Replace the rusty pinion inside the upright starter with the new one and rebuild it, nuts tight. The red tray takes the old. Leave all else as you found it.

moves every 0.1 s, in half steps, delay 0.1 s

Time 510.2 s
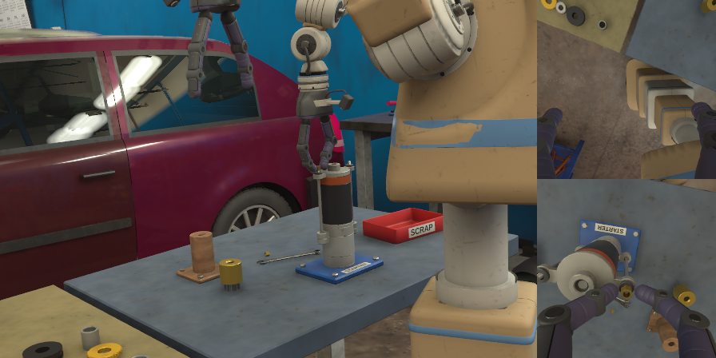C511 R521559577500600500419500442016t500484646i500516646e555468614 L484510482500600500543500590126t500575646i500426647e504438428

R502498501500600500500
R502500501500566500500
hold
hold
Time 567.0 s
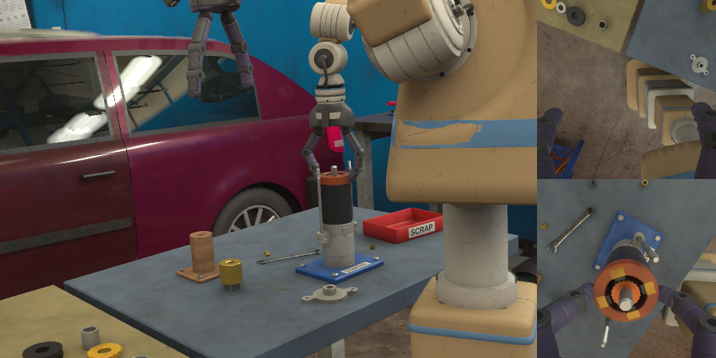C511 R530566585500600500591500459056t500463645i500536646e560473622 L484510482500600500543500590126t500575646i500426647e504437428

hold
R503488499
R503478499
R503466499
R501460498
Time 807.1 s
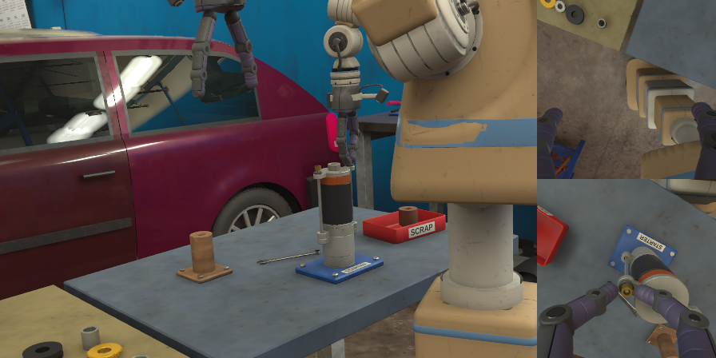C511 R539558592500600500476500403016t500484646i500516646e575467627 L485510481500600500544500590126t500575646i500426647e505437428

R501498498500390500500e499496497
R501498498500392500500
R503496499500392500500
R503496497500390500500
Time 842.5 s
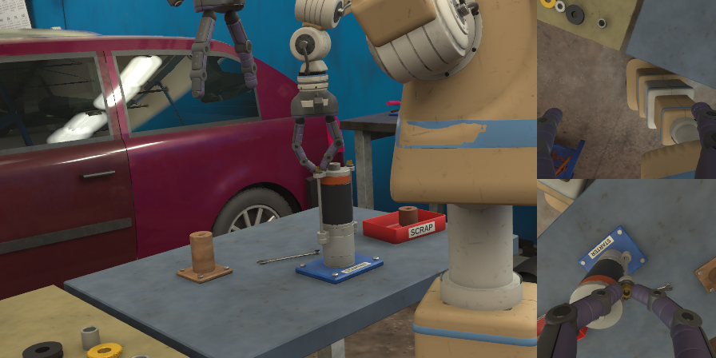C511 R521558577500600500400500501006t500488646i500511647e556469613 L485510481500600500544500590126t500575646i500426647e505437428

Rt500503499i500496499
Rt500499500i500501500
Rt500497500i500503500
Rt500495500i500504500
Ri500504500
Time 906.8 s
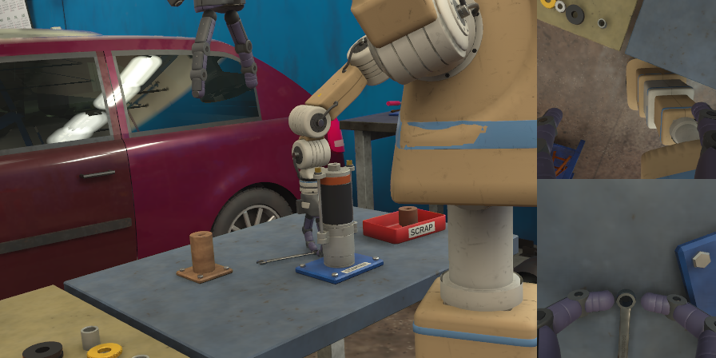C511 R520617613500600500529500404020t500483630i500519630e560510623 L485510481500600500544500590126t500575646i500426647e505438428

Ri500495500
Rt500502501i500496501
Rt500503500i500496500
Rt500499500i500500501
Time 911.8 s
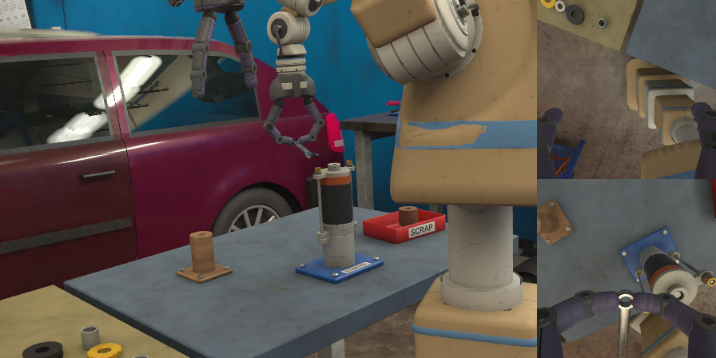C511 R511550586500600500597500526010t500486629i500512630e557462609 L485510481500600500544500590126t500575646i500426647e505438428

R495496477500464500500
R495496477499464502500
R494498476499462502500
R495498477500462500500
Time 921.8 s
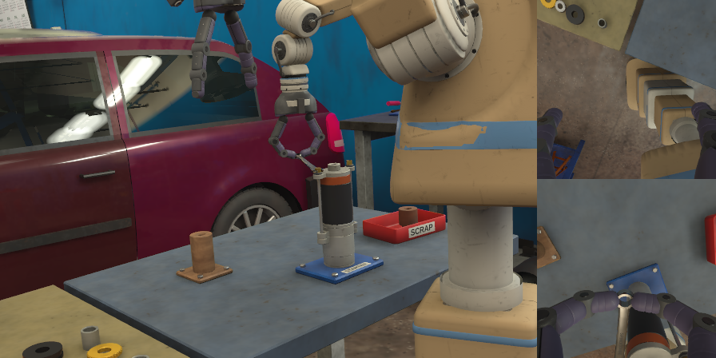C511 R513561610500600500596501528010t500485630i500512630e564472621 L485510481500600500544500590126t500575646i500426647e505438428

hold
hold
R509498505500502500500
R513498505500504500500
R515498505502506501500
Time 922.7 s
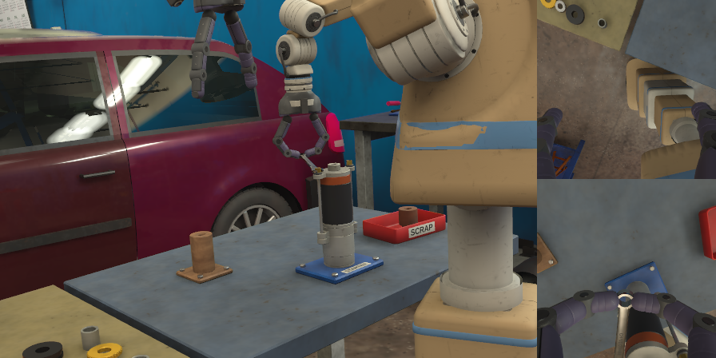C511 R517561610500600500598500519010t500485630i500512630e566472623 L485510481500600500544500590126t500575646i500426647e505438428

R515498505500508500500
R515498505500508500500
R515498505500508500500
R518498504500508500500
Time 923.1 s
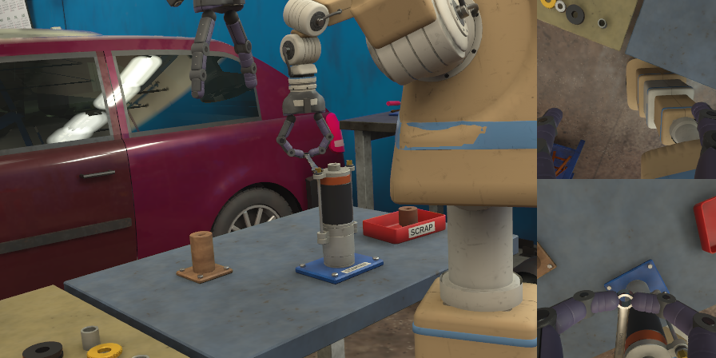C511 R519561611500600500599500512010t500485630i500512630e568472625 L485510481500600500544500590126t500575646i500426647e505438428

R518496504501508498500
R502498501500500500500
R499498502500498500500
Rt500519488i500476480
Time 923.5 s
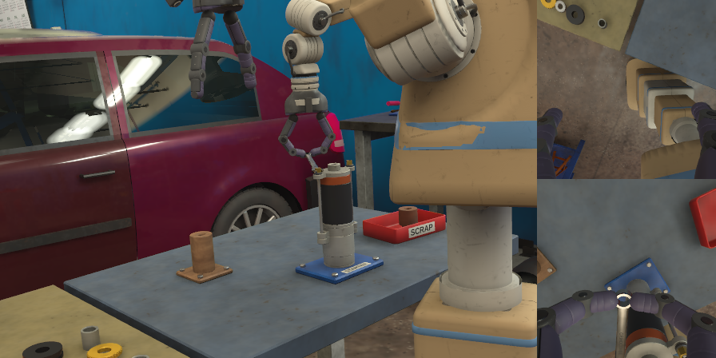C511 R519561611500600500600501510010t500484630i500511630e568472625 L485510481500600500544500590126t500575646i500426647e505438428

hold
hold
hold
R507498505501502498500
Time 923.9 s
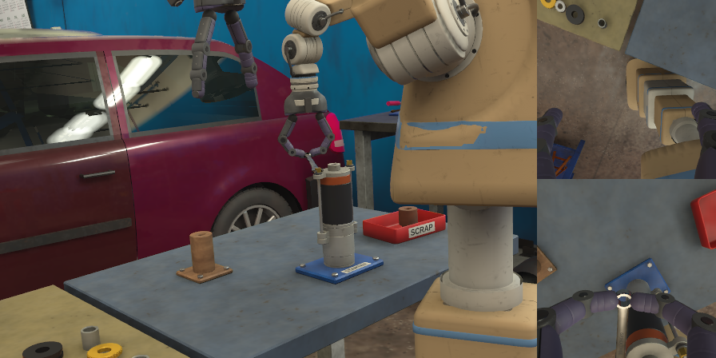C511 R519561611500600500600500510010t500485630i500511630e568472625 L485510481500600500544500590126t500575646i500426647e505438428

R509498505
R511498504502500501500
R511498504502498501500
R511498504500498500500
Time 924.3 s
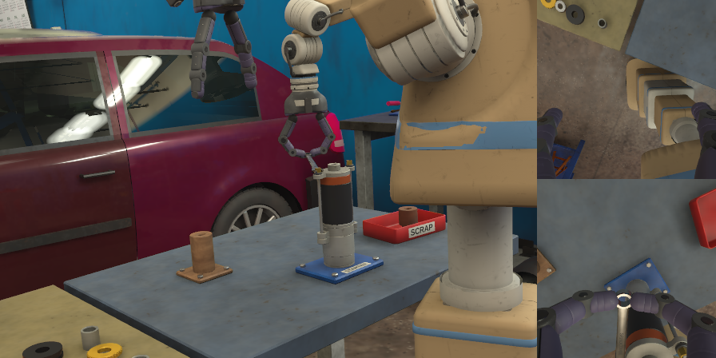C511 R519561611500600500600500509010t500484630i500511630e569472625 L485511481500600500544500590126t500575646i500426647e505438428

hold
hold
R503498503501496498500 Le490494503
R497498503501492498500
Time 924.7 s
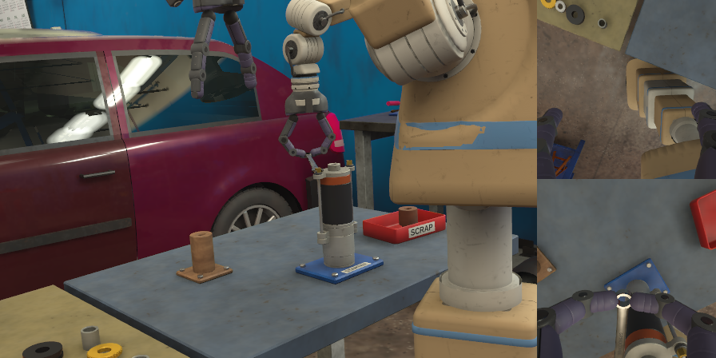C511 R519561611500600500599500511010t500484630i500511630e568472625 L485510481500600500544500590126t500575646i500426647e505437427

R489498502500488500500
R482500502500486500500
R483498505500488500500
R490496505
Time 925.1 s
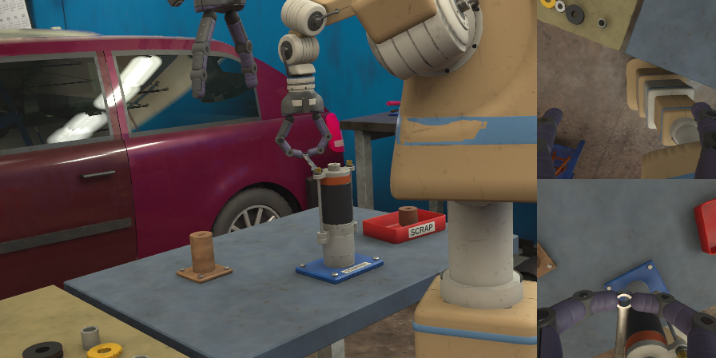C511 R516561611501600500598499518010t500485630i500511630e565472623 L485510481500600500544500590126t500575646i500426647e504437428

hold
hold
hold
R501496498499498502500
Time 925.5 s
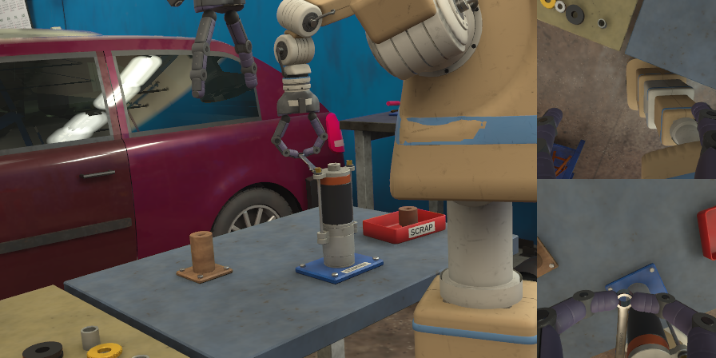C511 R515561612500600500598500519010t500485630i500511630e565471623 L485510481500600500544500590126t500575646i500426647e504437427

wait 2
R503498499
hold
R503498497
hold
R503498497
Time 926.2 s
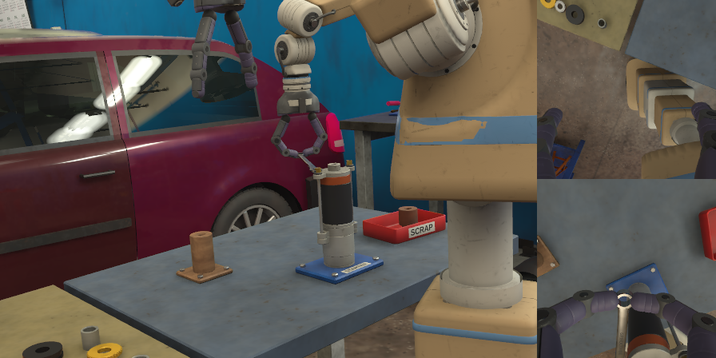C511 R515561611500600500598500520010t500485630i500511630e565472623 L485510481500600500544500590126t500575646i500426647e504437427

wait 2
R503498499500502500500
R503498499500504500500
R501496498
R501496498
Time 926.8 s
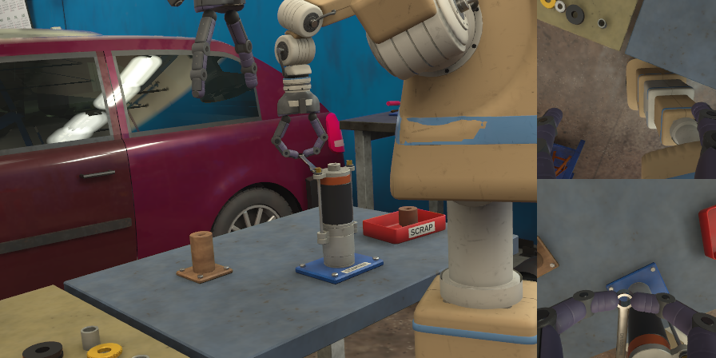C511 R515561611500600500598500518010t500485630i500511630e565472623 L485510481500600500544500590126t500575646i500426647e504437427

hold
Rt500518487i500475481
hold
R499496504500502500500
R497494509
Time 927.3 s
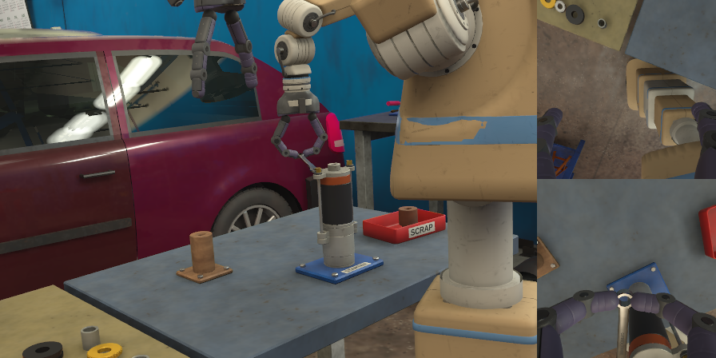C511 R515561612500600500598500518010t500485630i500511630e565472623 L485510481500600500544500590126t500575646i500426647e504437427

R496490511
R497486509
R496478505500498500500
R496470501502492501500
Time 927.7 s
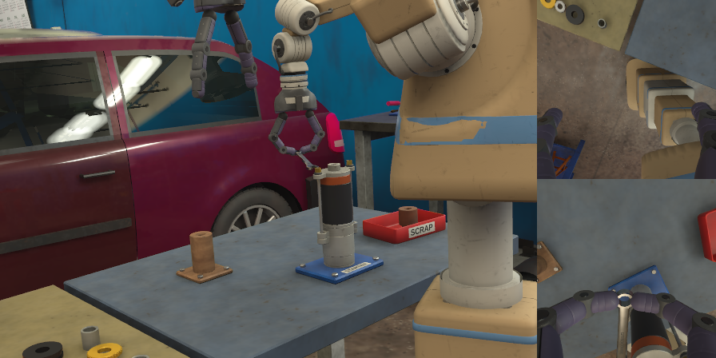C511 R513557614500600500598500519010t500485630i500511630e565471622 L485510482500600500544500590126t500575646i500426647e504437427

R490474499502480501500
R484486498500470500500
R480494497500464500500
R480496495500464500500
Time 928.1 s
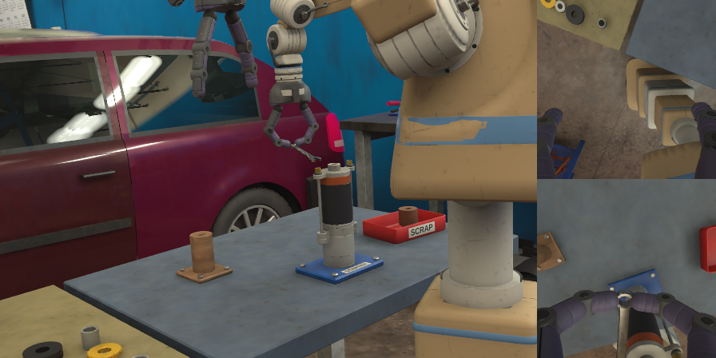C511 R510555614500600500593500537010t500485630i500511630e562468619 L485510481500600500544500590126t500575646i500426647e504437427

R481496493500462500500
R484498490500464500500
R485498488500464500500
R488498485500464500500
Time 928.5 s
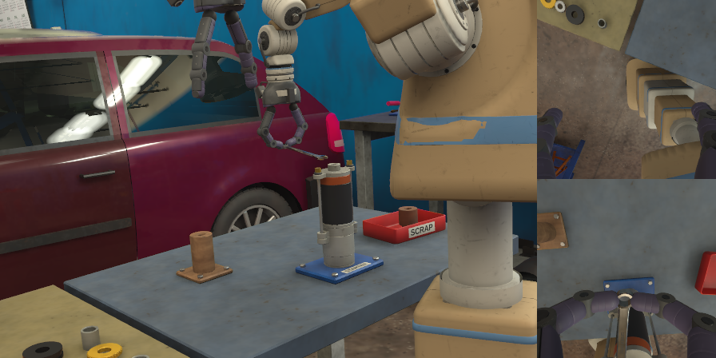C511 R506555612500600500579500561010t500485630i500511630e558468615 L485510481500600500544500590126t500575646i500426647e504437427

R489498483499464502500
R492496480499464502500
R495496479500462500500
R497496478500462500500e487504489
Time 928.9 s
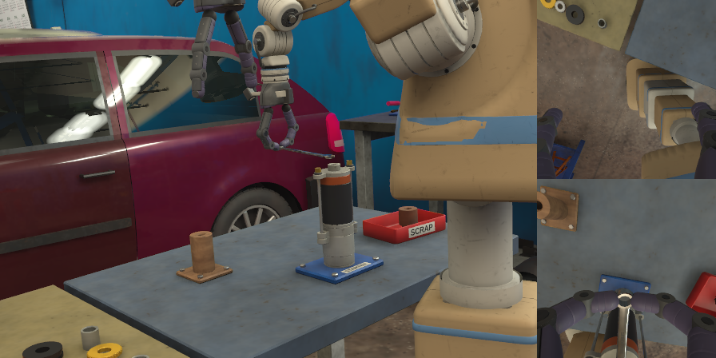C511 R503555609500600500559500581010t500485630i500511630e556467612 L485510481500600500544500590126t500575646i500426647e504437427

R500498477500464500500
R502500475500466500500
R504508478500468500500
R504516482498474499500
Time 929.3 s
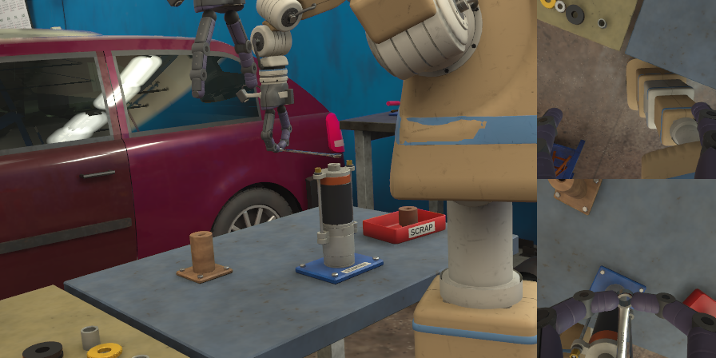C511 R503556604500600500537500593010t500485630i500511630e555467611 L485510481500600500544500590126t500575646i500426647e504437427

R503520492498484499500
R503518499
R504510501
hold
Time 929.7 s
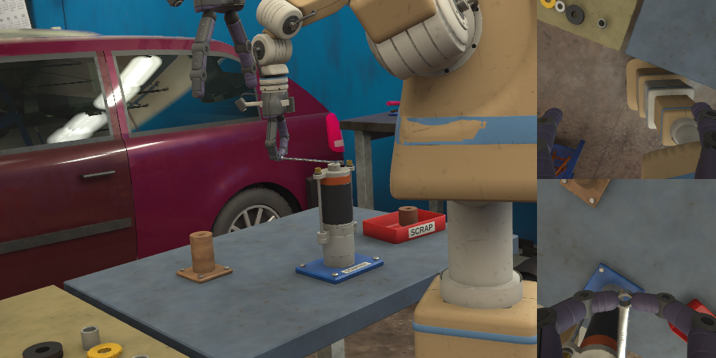C511 R503560603500600499530500595010t500485630i500511630e554469611 L485510481500600500544500590126t500575646i500426647e504437427

hold
hold
R503494497
R506492496500498500500
R506490494
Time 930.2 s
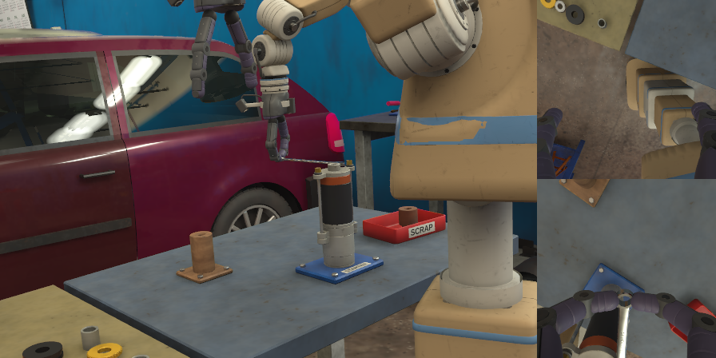C511 R503560603500600499530500595010t500485630i500511630e554469611 L485510481500600500544500590126t500575646i500426647e504437427

R508492494500498500500
R508494494
R510496497
R509498499
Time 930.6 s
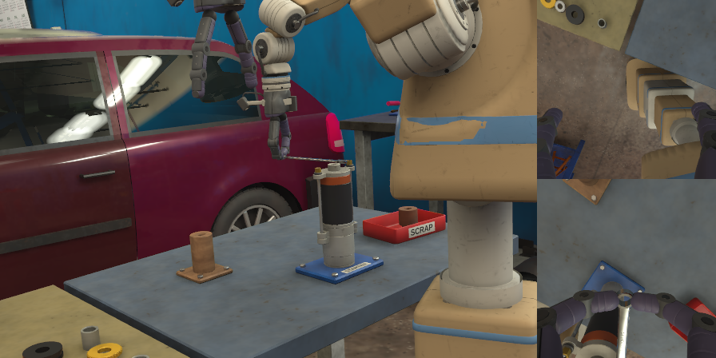C511 R504559602500600500528500596010t500485630i500511630e555468612 L485510481500600500544500590126t500575646i500426647e504437427

R509498499
R509498499
R503498499
hold
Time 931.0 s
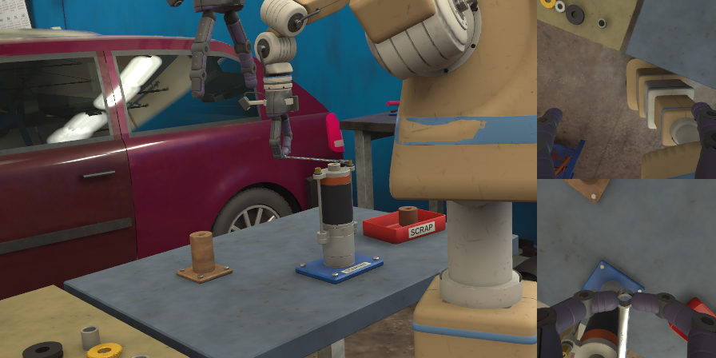C511 R505559602500600499528501596010t500485630i500511630e555468612 L485510481500600500544500590126t500575646i500426647e504437427

hold
hold
hold
hold
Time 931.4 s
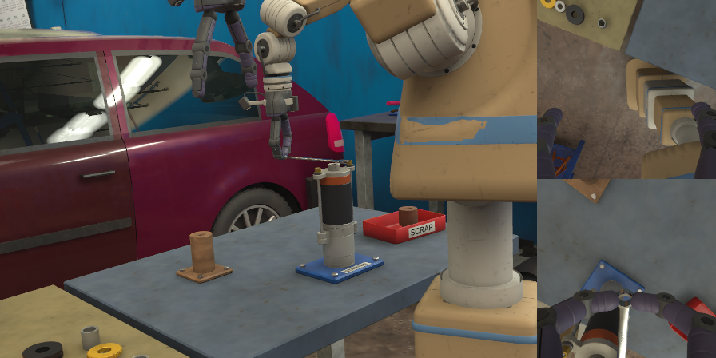C511 R505559602500600499528500596010t500485630i500512630e555468612 L485510481500600500544500590126t500575646i500426647e504437427

R503496499500500500500
R503496499500498500500
hold
R504498499
R506498500
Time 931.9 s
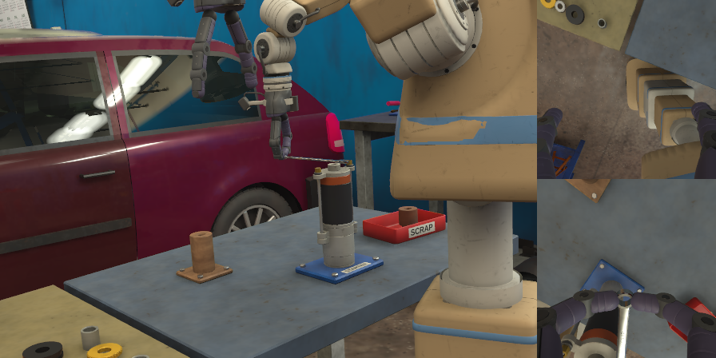C511 R505559602500600499527500596010t500485630i500511630e555468612 L485510481500600500544500590126t500575646i500426647e504437427

Rt500518486i500476482
R503496499
hold
hold
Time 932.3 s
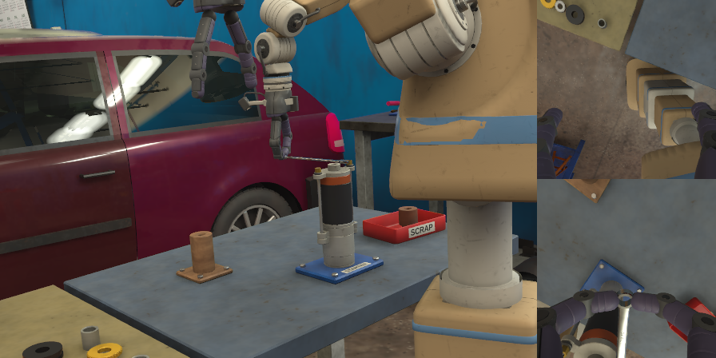C511 R505559602500600499527501596010t500485630i500512630e555468612 L485510481500600500544500590126t500575646i500426647e504437427

hold
hold
hold
R500498500500498500500
R496496501
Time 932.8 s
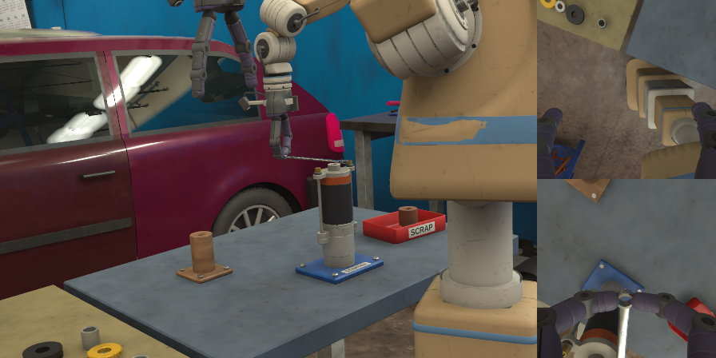C511 R504559602500600499527501596010t500485630i500512630e555468612 L485510481500600500544500590126t500575646i500426647e504437427

R496496501
R496496499
R498496499
hold
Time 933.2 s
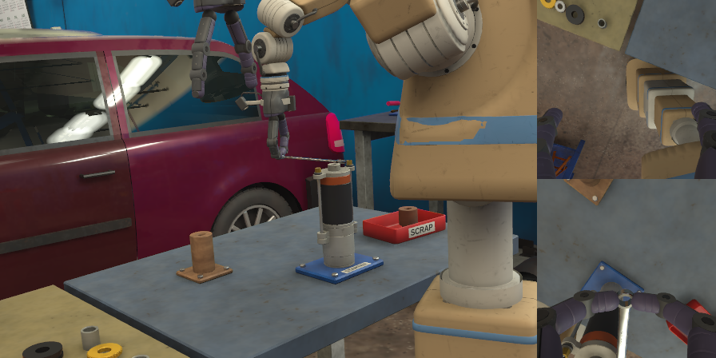C511 R503559602500600499527500596010t500485630i500512630e554468611 L485510481500600500544500590126t500575646i500426647e504437427

hold
hold
R506498502502504501500
R508496507502508501500
R511496512500512500500
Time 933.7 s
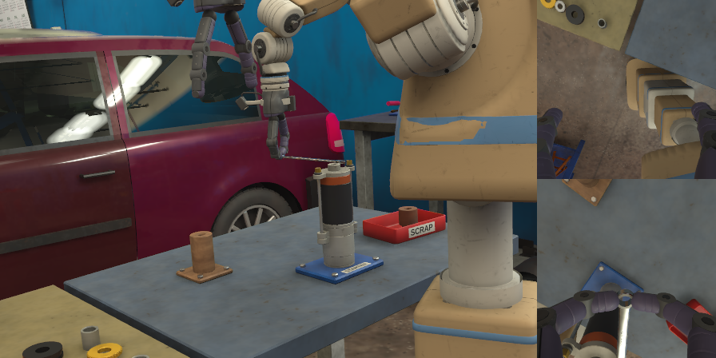C511 R504559603500600500529500596010t500485630i500512630e555468612 L485510481500600500544500590126t500575646i500426647e504437427

R512496515500512500500
R512498515500514500500
R510496514500514500500
R510496514500514500500
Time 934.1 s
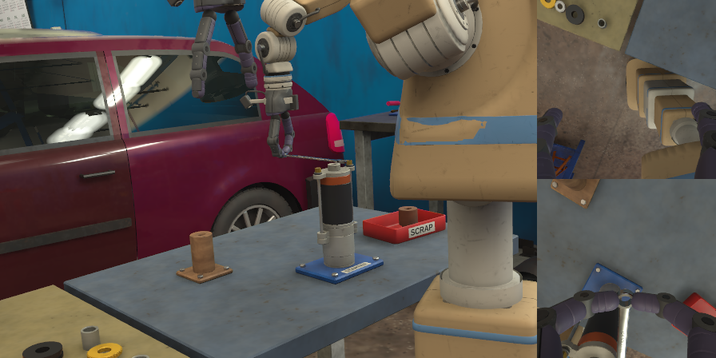C511 R505559606500600500539500592010t500485630i500512630e557468614 L485510481500600500544500590126t500575646i500426647e504437427

R510496514500512500500
R512496513500512500500
R512496513500514500500
R512496513500514500500
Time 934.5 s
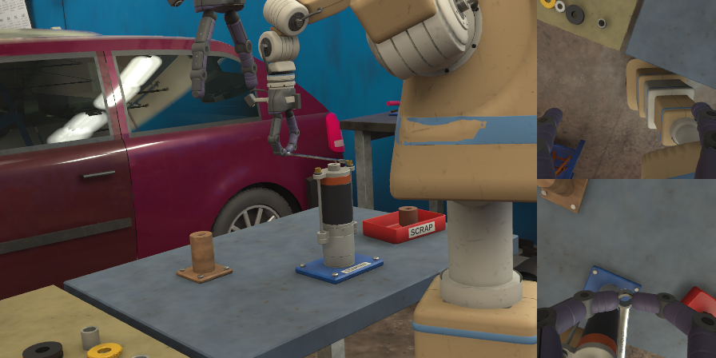C511 R507558610500600500548500588010t500485630i500512630e559469616 L485510481500600500544500590126t500575646i500426647e504437427

R512498515501512498500
R512498515501512498500
R511496512500512500500
R511496512500512500500
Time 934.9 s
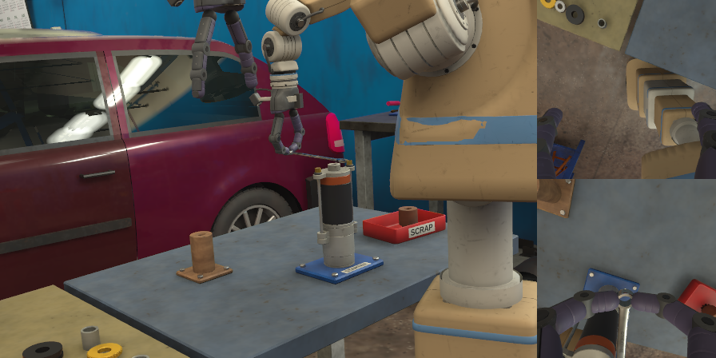C511 R509558613500600500556500583010t500485630i500512630e560469618 L485510481500600500544500590126t500575646i500426647e504437427

R509496510500510500500
hold
R504496501500502500500
hold
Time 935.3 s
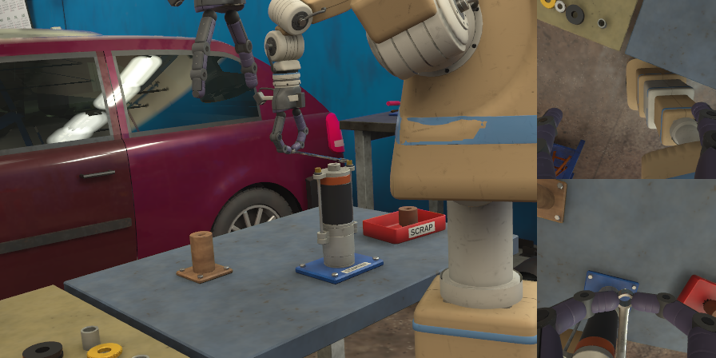C511 R510558614500600500560500580010t500485630i500512630e561469619 L485510481500600500544500590126t500575646i500426647e504437427

R503498499
hold
R503498497
R506498496
R508498496
R510498497
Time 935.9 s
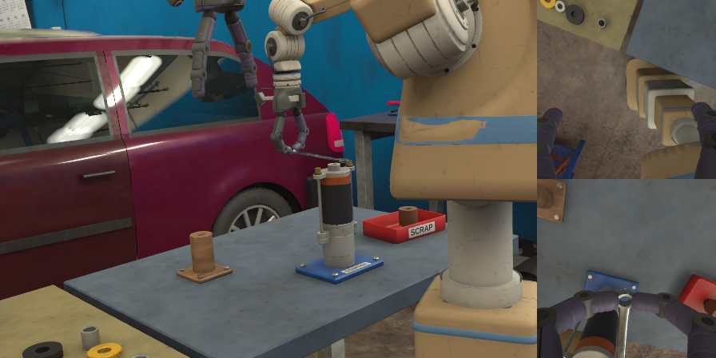C511 R510558614500600500560500580010t500485630i500512630e562469619 L485510481500600500544500590126t500575646i500426647e504437427

R510498497
R508498496
R508498496
R508498496
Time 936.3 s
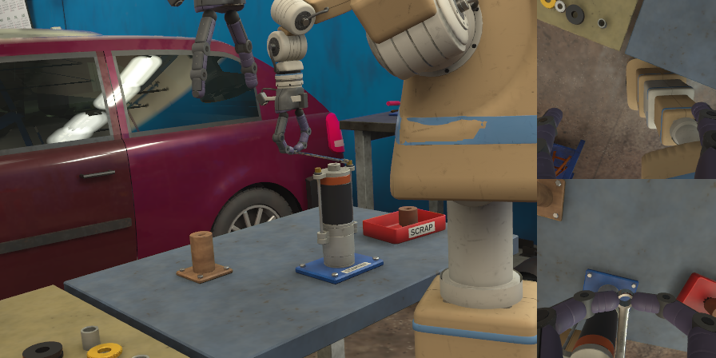C511 R512559614500600500560500580010t500485630i500512630e563469620 L485510481500600500544500590126t500575646i500426647e504437427

R510498497
R510500495
R508500494
R508498496
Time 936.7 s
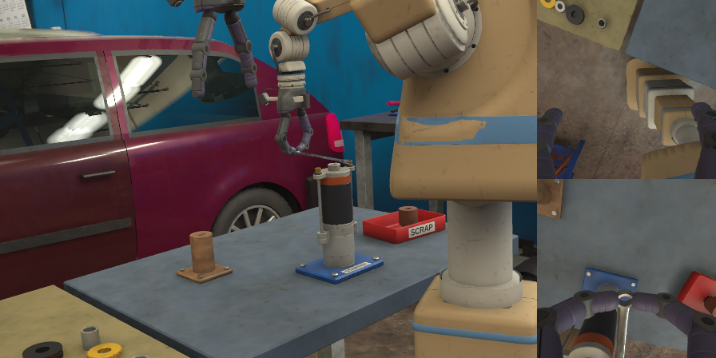C511 R513559613500600500560500580010t500485630i500512630e563469621 L485510481500600500544500590126t500575646i500426647e504437427

hold
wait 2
R504498499
R508498503500502500500
R509498505500504500500
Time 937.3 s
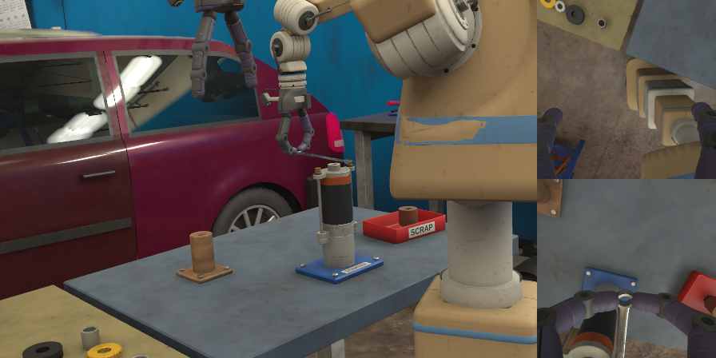C511 R513559613500600500561500579010t500485630i500512630e564469621 L485510481500600500544500590126t500575646i500426647e504437427

R509498505500504500500
R509496505500506500500
R509496505500506500500
R509498505500506500500
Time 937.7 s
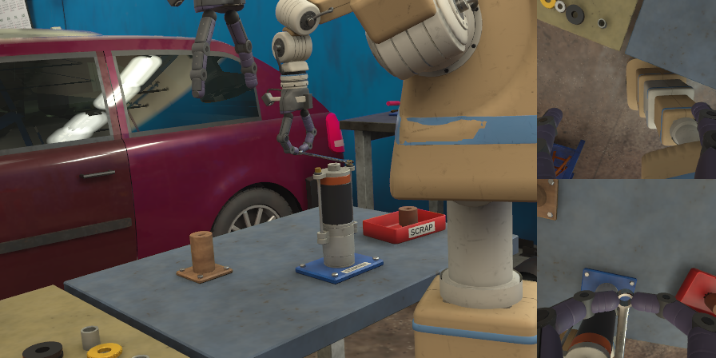C511 R514559615500600500564500577010t500485630i500512630e565469622 L485510481500600500544500590126t500575646i500426647e504437427

R509498505500506500500
R509498505500506500500
R509496505500506500500
R511496506500506500500
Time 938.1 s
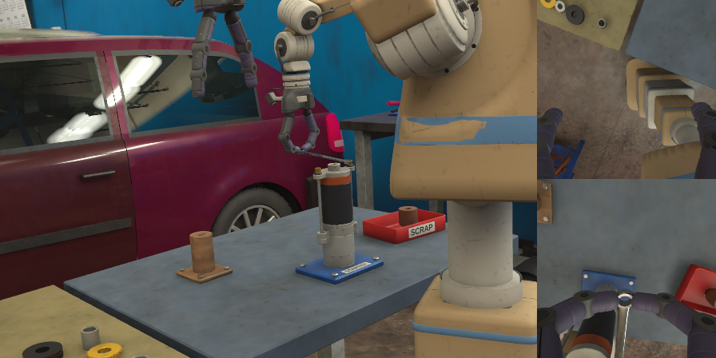C511 R515559616500600500568500573010t500485630i500512630e566470623 L485510481500600500544500590126t500575646i500426647e504437427

R511498506500506500500
R511498506500506500500
R511498506500506500500
R511498506500506500500
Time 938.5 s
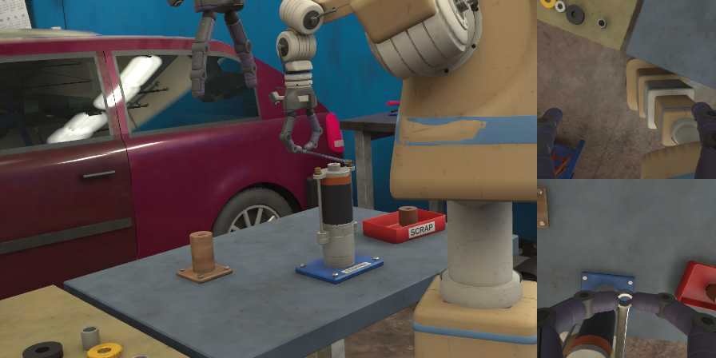C511 R517559617500600500573500569010t500485630i500512630e568470624 L485510481500600500544500590126t500575646i500426647e504437427

R511498506500506500500
R511498506500506500500
R511498506500506500500
R511498506500506500500
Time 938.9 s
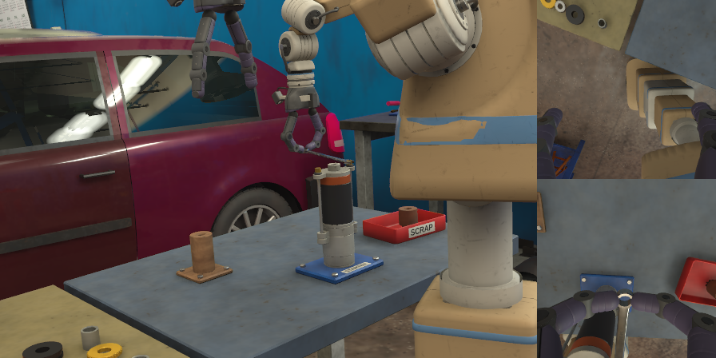C511 R518559618500600500576500565010t500485630i500512630e569470625 L485510481500600500544500590126t500575646i500426647e504437427

R511498504499506502500
R511496504499506502500
R511496504500506500500
R511498504500506500500
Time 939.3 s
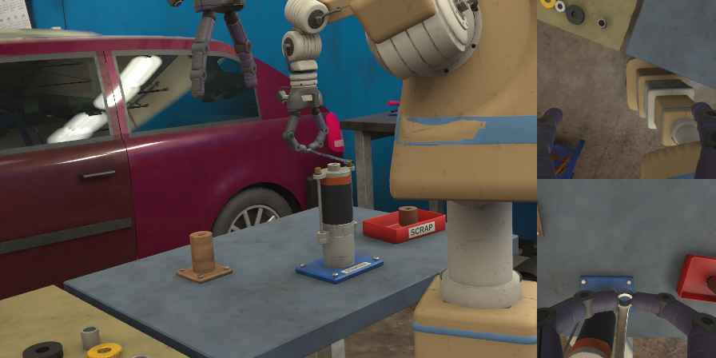C511 R520559619500600500579500561010t500485630i500512630e571470626 L485510481500600500544500590126t500575646i500426647e504437427

R511498504500506500500
R513498505500506500500
R513498505500506500500
R513498505500506500500
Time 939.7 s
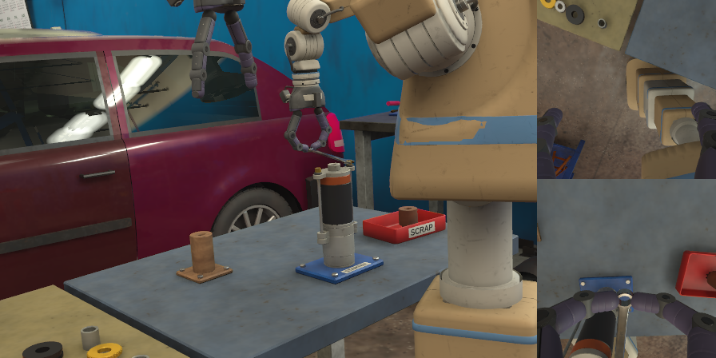C511 R521559620500600500582500557010t500485630i500512630e572471627 L485510481500600500544500590126t500575646i500426647e504437427

R511498504500506500500
R511496504500508500500
R511496504500506500500
R511498504500506500500
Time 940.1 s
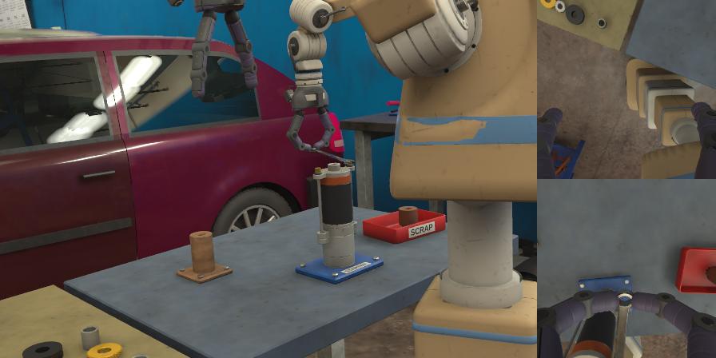C511 R523559621500600500585500552010t500485630i500512630e574471628 L485510481500600500544500590126t500575646i500426647e504437427

R513498505500506500500
R513498505500506500500
R511498504500506500500
R511498504500506500500
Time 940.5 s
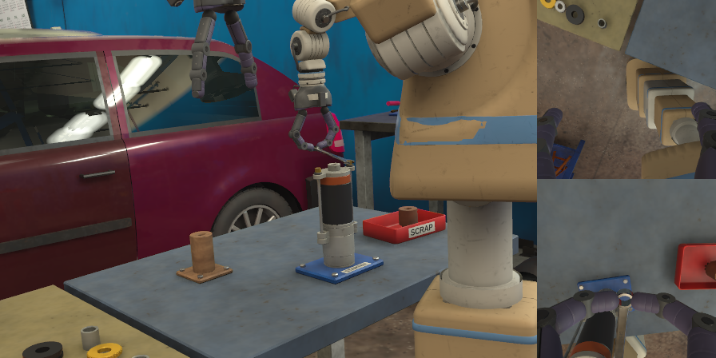C511 R524559622500600500588500548010t500485630i500512630e575471629 L485510481500600500544500590126t500575646i500426647e504437427

R511496504500506500500
R511496504500508500500
R511498504500508500500
R513498505500506500500
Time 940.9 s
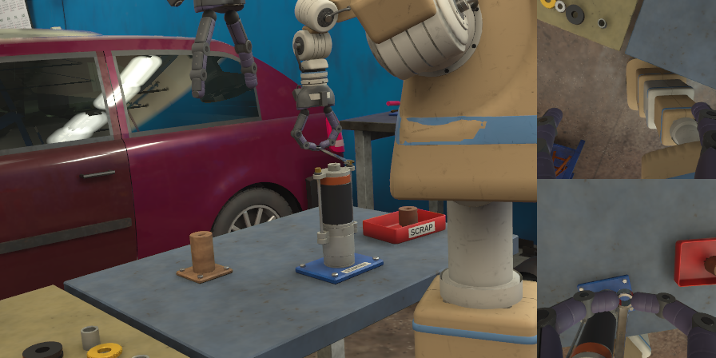C511 R526559623500600500591500542010t500485630i500512630e577471630 L485510481500600500544500590126t500575646i500426647e504437427

R514498503500506500500
R512498502500506500500
R512498502500506500500
R514496503500506500500
